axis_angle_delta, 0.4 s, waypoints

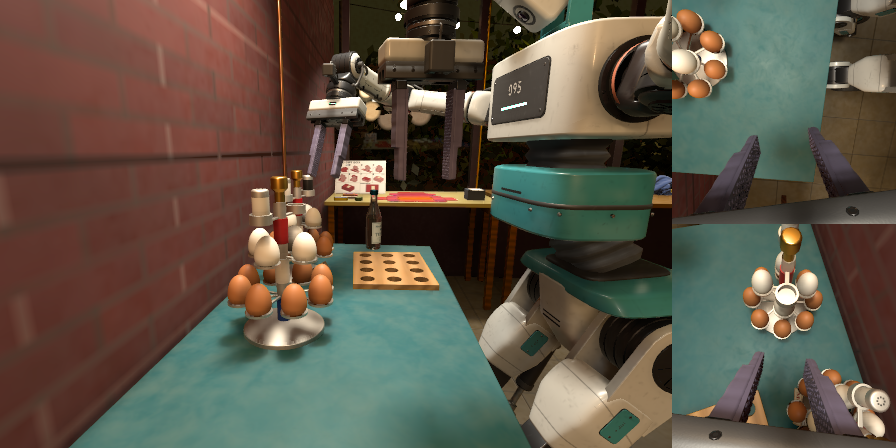R 514 -89 292, 20 36 -91, 87 -48 0, 49. L 361 200 309, 0 0 -100, -99 -11 0, 60. Base. Camera 483 698 339, 1 -98 -21, -100 0 -1

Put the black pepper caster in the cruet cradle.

right position: -2.9 -13.2 -6.3; rotation: -0.88 0.47 0.02 3.5
left position: 0.0 0.0 0.0; rotation: 0.95 -0.31 -0.04 0.1
base: 0.0 0.0 0.0
